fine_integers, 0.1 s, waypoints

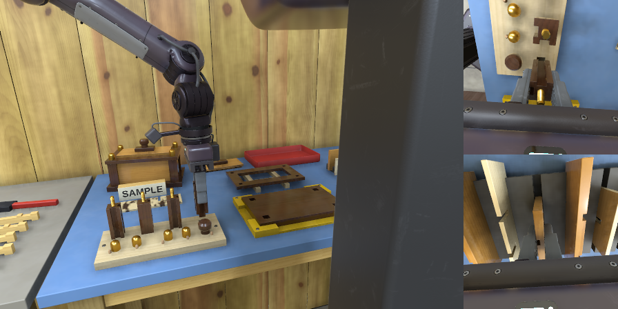R 511 -300 54, 0 0 -100, -98 -19 0, 9. L 295 207 83, 0 0 -100, 98 18 -1, 25. Base. Camera -297 173 351, 95 -6 -29, -8 -100 -4
51114,-29974,5393,24221,-20006,-38,920,29495,20686,8296,-20068,-24148,87,2521,0,0,0

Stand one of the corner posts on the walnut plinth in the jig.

51133,-29990,5385,24159,-20147,70,0,29885,19624,9697,-20062,-24166,-75,31,-41,-65,0
